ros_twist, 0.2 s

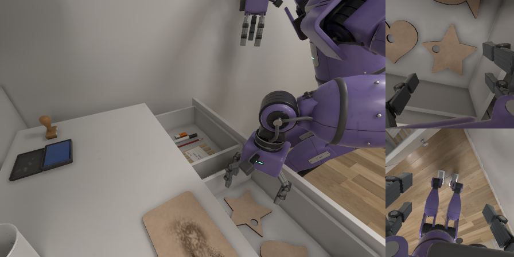R 333 17 1110, 0 0 -100, 0 -100 0, 128. L 262 527 816, 1 0 -100, 94 -33 1, 117. Camera 339 881 1242, 23 -79 -57, -96 -27 0

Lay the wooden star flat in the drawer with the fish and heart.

right_twist: {linear: {x: 0.000, y: 0.000, z: 0.000}, angular: {x: 0.00, y: 0.00, z: 0.00}}
right_gripper: {position: 0.128}
left_twist: {linear: {x: 0.000, y: 0.001, z: 0.224}, angular: {x: 0.00, y: 0.00, z: 0.00}}
left_gripper: {position: 0.125}
